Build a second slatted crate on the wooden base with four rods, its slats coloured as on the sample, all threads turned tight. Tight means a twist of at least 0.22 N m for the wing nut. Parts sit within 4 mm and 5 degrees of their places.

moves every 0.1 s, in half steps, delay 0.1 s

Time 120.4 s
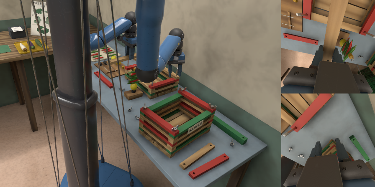C534 R556663547510599500599490505042e511623480 L492656583499600500556500417029e431620538

R531492400500528503500 L538498514500582500500
R533492401500530503500 L533498508500584500500
R534494403497530503500 L530500505500584500500
R538498404499530504500 L526498504501582498500
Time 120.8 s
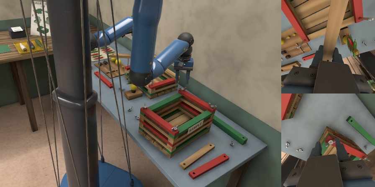C534 R563661525508600499598492483042e504623472 L501656587500600500495500400029e438618542

R541500403500528503500 L520500501501582498500
R541502403500528500500 L517508499500578500500
R540504405499528502500 L514516496500568500500
R536504404500526503500 L511528496500552500500
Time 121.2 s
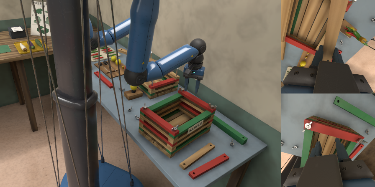C534 R572661504505600498592495462042e499623472 L505657587500600500438500422029e441616544

R531504400502522501500 L505538497500536500500
R522506398500520500500 L503534500500518500500
R515506397499518502500 L500528500
R511510399499516502500
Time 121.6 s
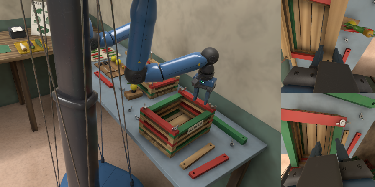C534 R578662482503600499584497446042e500623476 L507664587500600500418500443029e441617543

R510518400500516500500 L498504499
R506532407500514500500
R503548418499512502500 L500500500500502500500
R498566432499512502500
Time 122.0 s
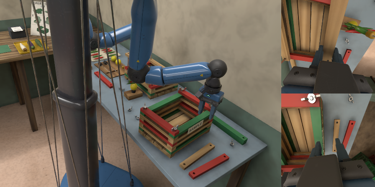C534 R580666461501600500577499436042e503623479 L507666587500600500418500443029e441617543

R493580444499514502500 L500498500
R488590455500514500500
R486594467500512500500
R485588474500512500500
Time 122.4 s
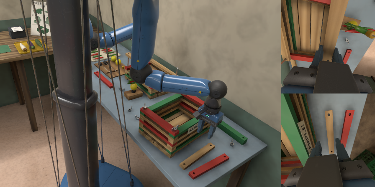C534 R579683448500600500570500429042e505623479 L507666587500600500417500444029e441617543

R487576478498510499500
R492554485498506499500
R495532493500504500500
R497514497
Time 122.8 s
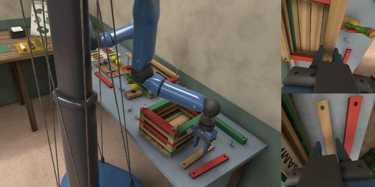C534 R576699443500600500565500424042e506623479 L507666587500600500417500444029e441617543

hold
hold
L500502500
L500506500
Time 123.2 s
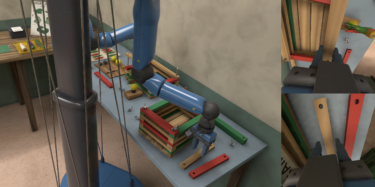C534 R576701443500600500564500423042e507623478 L507666587500600500417500444029e441617543

L501514498
L500520500
L498522499
L498518499
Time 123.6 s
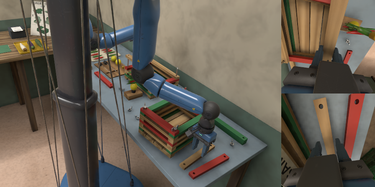C534 R576701443500600500564500423042e507623478 L507670587500600500417500444029e441617543

L500510500
hold
hold
R500506500 L500512500
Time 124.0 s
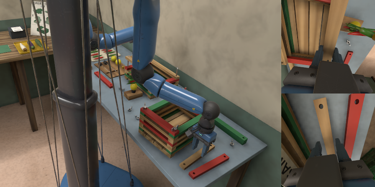C534 R576701443500600500564500423042e507623478 L507672587500600500417500444029e441617543

R500514500 L500528500
R500522500 L500548500
R500528500 L500560500
R500524500 L500550500
